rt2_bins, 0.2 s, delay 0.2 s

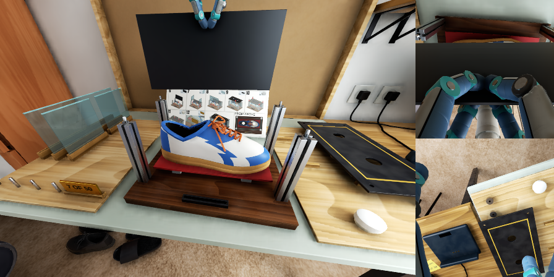R 362 -334 312, 1 0 -100, 69 73 1, 126, tips 0 -71 123, 96 0 108, 0 71 123, -96 0 109. L 493 216 348, -1 0 -100, 92 -39 -1, 3, tips 0 8 122, 8 0 123, 0 -8 123, -8 0 122. Base. Head 28 32. Camera 157 41 293, 76 39 -52, 46 -89 0

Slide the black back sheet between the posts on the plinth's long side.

0 128 128 128 128 128 128 0 128 128 128 128 128 128 128 128 128 128 128 128 128 126 125 128 128 126 255 128 128 128 128 128 128 128 128 128 128 128 128 128 128 128 128 128
